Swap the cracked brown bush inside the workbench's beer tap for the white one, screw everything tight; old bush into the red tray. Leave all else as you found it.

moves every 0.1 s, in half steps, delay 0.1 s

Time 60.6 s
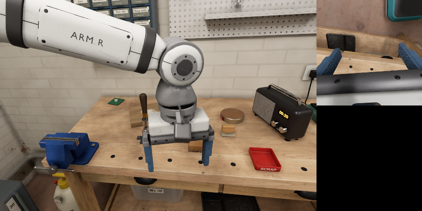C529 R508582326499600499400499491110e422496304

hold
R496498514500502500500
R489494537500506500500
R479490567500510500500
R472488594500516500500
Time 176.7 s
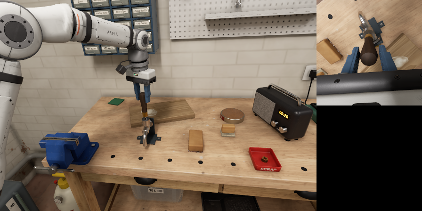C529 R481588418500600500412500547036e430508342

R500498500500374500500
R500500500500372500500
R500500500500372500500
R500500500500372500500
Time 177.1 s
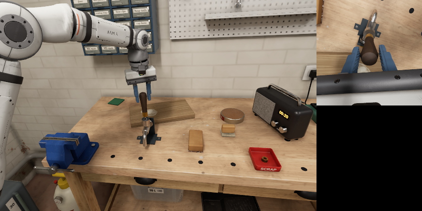C529 R481587418500600499408500461036e430508342

R500498500500372500500
R500498500500372500500
R500498500500382500483
R500500500500422500500
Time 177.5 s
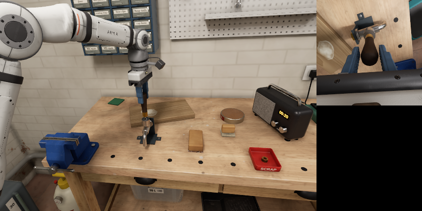C529 R481587418500600499474499403036e430508343

R500500500500476500500
R500500500500544500500
R500500500500596500500
R500500500500622500500
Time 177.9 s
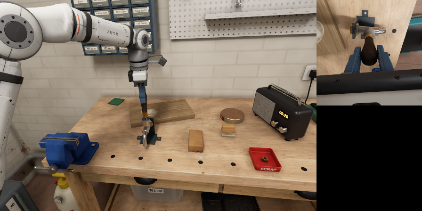C529 R481587418500600499496499400029e430508343

R500500500500628500500
R500500500500628500500
R500500500500628500500
R500500500500628500500
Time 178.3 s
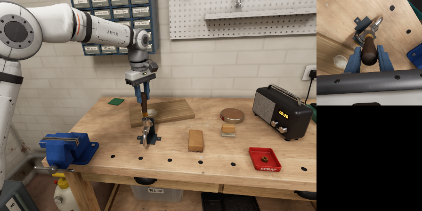C529 R481587418500600499421499439029e430508342

R500500500500628500500
R500500500500628500500
R501500502500628500500
R501500502500628500500
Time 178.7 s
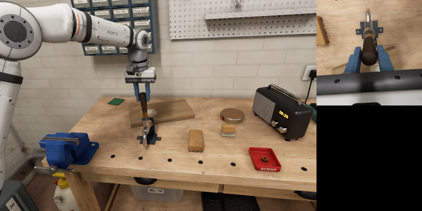C529 R481587418500600499403500525029e430508342

R500500500500628500500
R501500502500628500500
R501500502500626500500
R500500500500626500500
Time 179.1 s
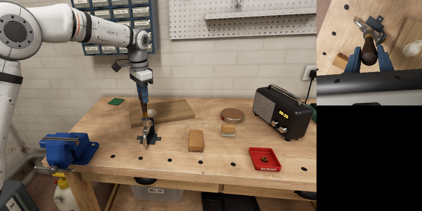C529 R481587418500600499459501591029e430508342

R500500500500628500500
R500500500500628500500
R500500500500628500500
R500500500500628500500
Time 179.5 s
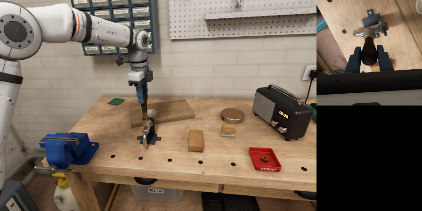C529 R481587418500600499546501589029e430508342

R500500500500628500500
R500500500500628500500
R500500500500620500510
R500500500500578500507
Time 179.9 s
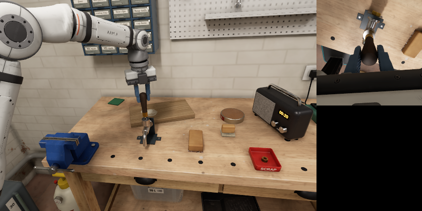C529 R481588418500600499598500520029e430508342

R500500500500522500500
R500500500500454500500
R500500500500404500500
R500500500500378500500
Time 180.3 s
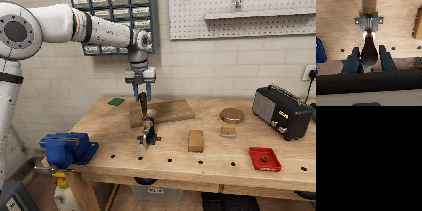C529 R481588418500600499600500498036e430508343

R500500500500374500500
R500498500500372500500
R502498499500372500500
R502498499500372500500
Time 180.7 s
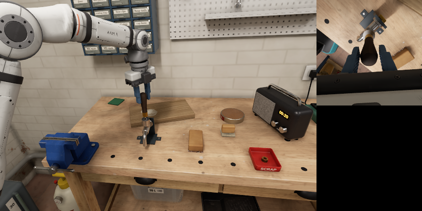C529 R481588418500600499566500575036e430508343

R500500500500374500500
R500500500500372500500
R499500498498372501500
R499500498498372501500
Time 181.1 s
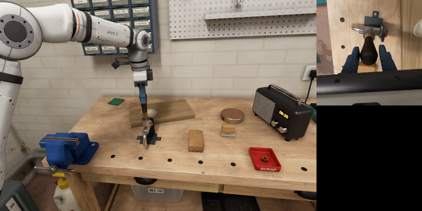C529 R481588418500600500482500598036e430508342

R500500500500374500500
R501500502502372499500
R500500500500372500500
R500500500500372500500
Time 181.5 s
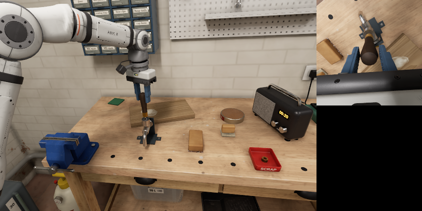C529 R481588418500600499412500547036e430508343

R500500500500374500500
R500498500500374500500
R499498498500372500500
R500500500500372500500
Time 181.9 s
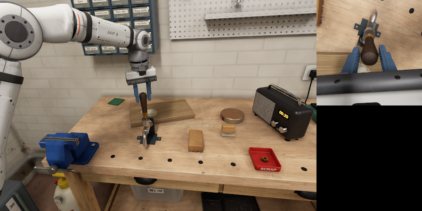C529 R481588418500600499408499461036e431508343

R500500500500372500500
R500500500500372500500
R500500500502372499500
R500500500502374499500
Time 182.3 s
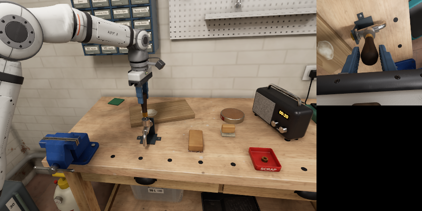C529 R481588418500600499474499403036e430508343

R502498499500382500483
R500500500500422500500
R500500500500466500500
hold
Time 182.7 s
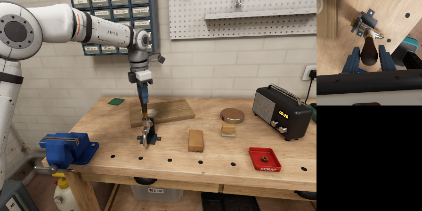C529 R481588418500600499548499412031e430508343

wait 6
R497500500
hold
hold
R497500500500550500500
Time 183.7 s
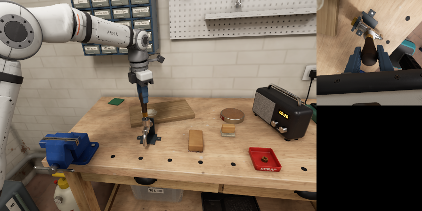C529 R481588418500600500551500414029e430508342

R497500500500600500500
R497500500500626500500
R497500500500628500500
R497500500500630500500
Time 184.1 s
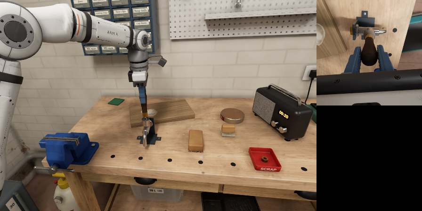C529 R481588418500600499488499401029e430508342

R497500500500630500500
R497500500500628500500
R498500501500628500500
R498500501500630500500
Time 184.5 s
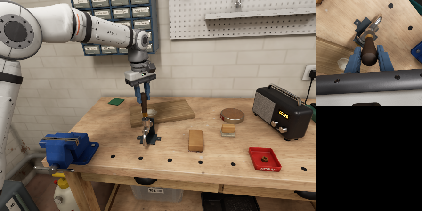C529 R481588417500600499415500448029e430508342

R498500501500630500500
R498500501500630500500
R498500501500628500500
R498500501500628500500
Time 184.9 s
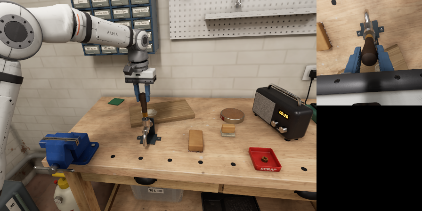C529 R481588417500600499406500535029e430508343

R501500502500628500500
R501500502500628500500
R501500502502628499500
R500500500500628500500
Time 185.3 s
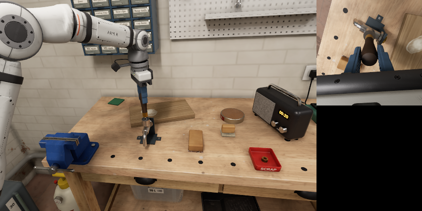C529 R481588418500600499469501595029e430508343

R500500500500628500500
R500500500500628500500
R500500500500626500500
R502500499500626500500
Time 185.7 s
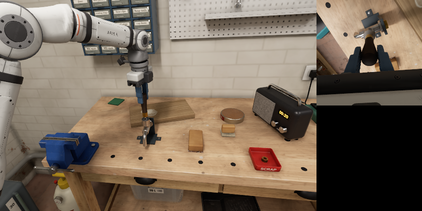C529 R481588418500600499555501583029e430508343

R502500499500628500500
R500500500500628500500
R499500498500620500510
R499500498500578500507
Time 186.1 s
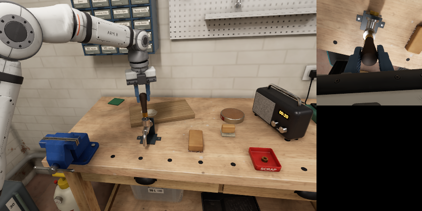C529 R481588418500600500600500509029e430508343

R499500498500524500500
R500500500500456500500
R500500500500404500500
R500498500500376500500
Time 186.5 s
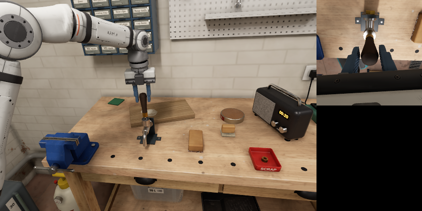C529 R481588418500600500600500507036e430508342

R500498500500372500500
R500500500500372500500
R500500500500372500500
R500500500500372500500
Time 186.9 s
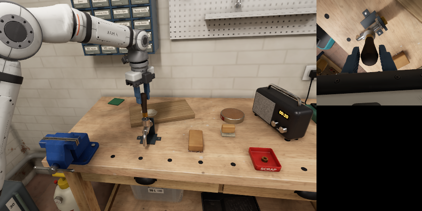C529 R481588418500600499557501582036e430508342

R502500499500374500500
R502500499500374500500
R500500500500372500500
R500498500500372500500
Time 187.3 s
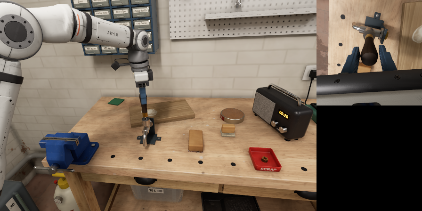C529 R481588418500600499471501596036e430508343

R500498500500372500500
R500500500500372500500
R500500500500372500500
R500500500500374500500
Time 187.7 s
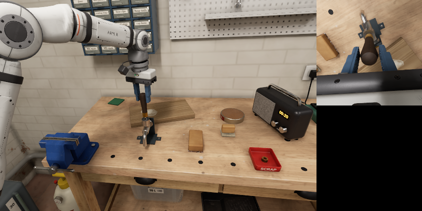C529 R481588418500600499407500537036e430508343

R500500500500374500500
R500500500500372500500
R500500500500372500500
R500500500500372500500
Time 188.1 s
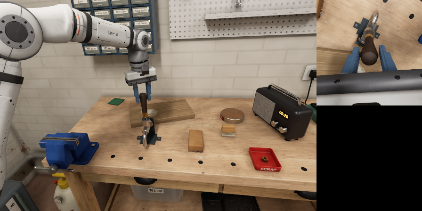C529 R481588418500600499413499450036e430508343

R500500500500372500500
R500498500502372499500
R500498500502374499500
R499500498500374500500
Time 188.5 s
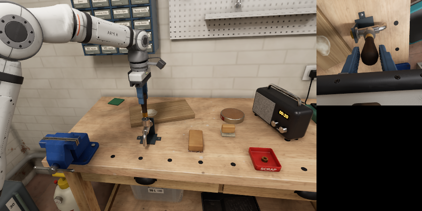C529 R481588418500600500485500401036e430508343

R499500498500380500483
R500500500500422500500
R502498499500476500500
R502500499500544500500
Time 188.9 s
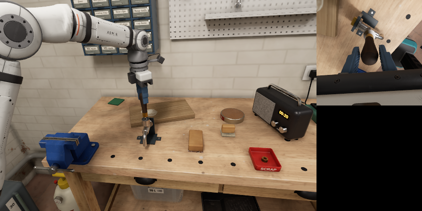C529 R481588418500600499550500413032e430508342

R500500500500596500500
R500500500500622500500
R500500500500626500500
R500500500500628500500
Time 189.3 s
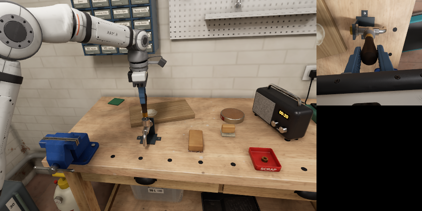C529 R481588418500600499487499401029e430508342

R500500500500628500500
R500500500500628500500
R500500500500628500500
R500500500500628500500
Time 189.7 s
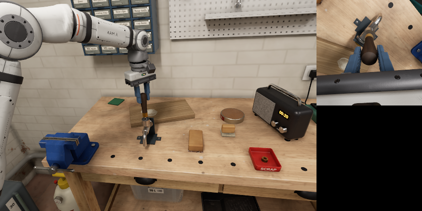C529 R481588418500600499414500448029e430508343

R499500498500628500500
R499500498500628500500
R499500498500628500500
R499500498500626500500
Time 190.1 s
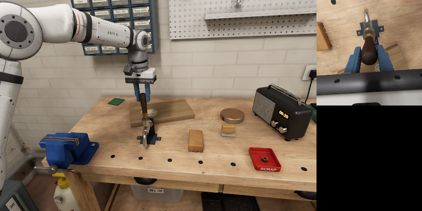C529 R481588418500600499406500535029e430508343

R499500498500626500500
R499500498500628500500
R499500498500628500500
R497500500500628500500
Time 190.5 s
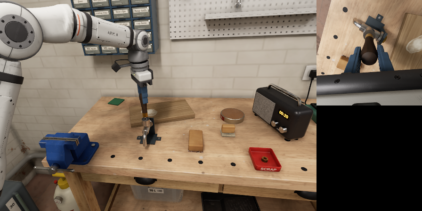C529 R481588418500600499469501595029e430508343

R497500500500628500500
R497500500500628500500
R498500501500628500500
R498500501500628500500
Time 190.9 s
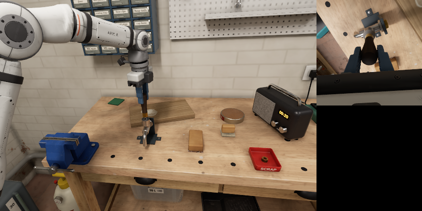C529 R481588418500600499555501583029e430508343

R498500501500628500500
R498500501500628500500
R498500501500620500500
R498500501500578500500
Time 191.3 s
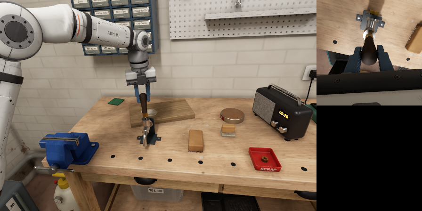C529 R481588418500600499600500509029e430508343

hold
hold
R498500501500500500500
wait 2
R498500501500498500510
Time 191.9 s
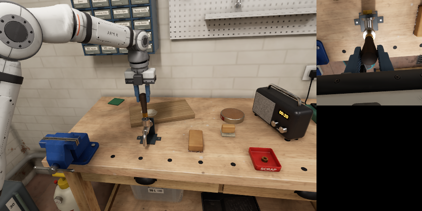C529 R481588418500600499599500485029e430508343

R498500501500490500507
R498500501500448500500
R500500500500404500500
R502500499500378500500
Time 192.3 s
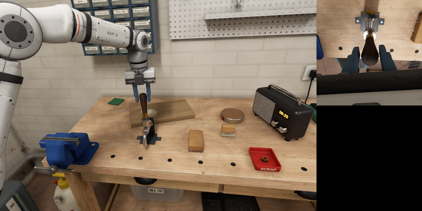C529 R481588418500600499600500508036e430508343

R502500499500374500500
R500500500500372500500
R500498500500372500500
R500498500500372500500
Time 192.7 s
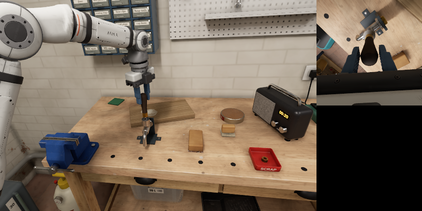C529 R481588418500600499556501583036e430508343

R500500500500372500500
R500500500500372500500
R500500500500374500500
R500500500500374500500
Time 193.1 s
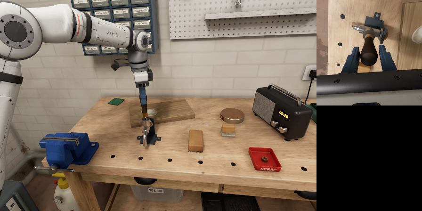C529 R481588418500600500470500596036e430508342

R502500499498372501500
R502500499498372501500
R500500500500372500500
R500500500502372499500
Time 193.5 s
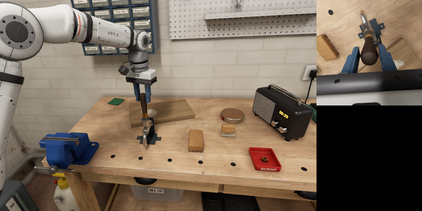C529 R481588418499600499407500537036e431508343

R499498498500372500500
R500498500500374500500
R500500500500374500500
R500500500500372500500
